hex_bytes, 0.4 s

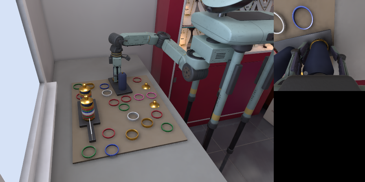R -104 638 1094, 0 100 0, -17 0 99, 69. Base. Camera 691, 2 56 83, 100 -4 0

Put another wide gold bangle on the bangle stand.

8007FF66880080081C6C7800800800
